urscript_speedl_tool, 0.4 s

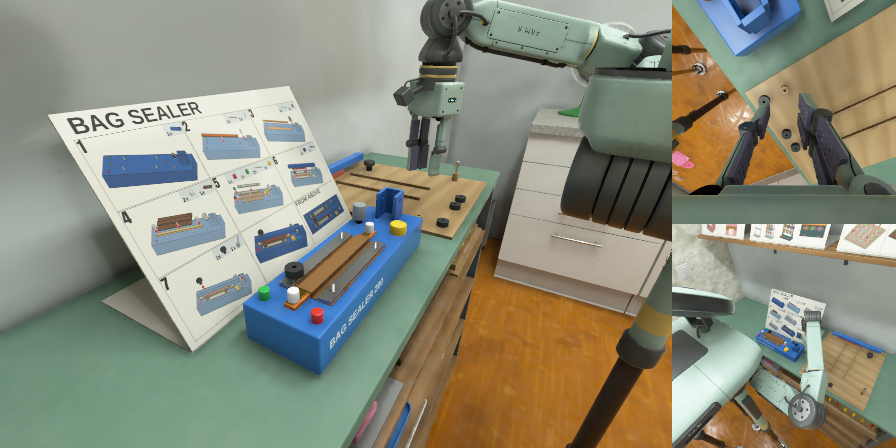R 175 189 645, -1 100 0, -49 -1 87, 35. Base. Camera 323, 0 45 89, 100 0 0

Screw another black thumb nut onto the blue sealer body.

speedl(in_tool([-0.234, 0.033, 0.049, 0.01, 0.02, -1.51]), a=5)
rq_move(180)
set_base([0.000, 0.000, 0.000])
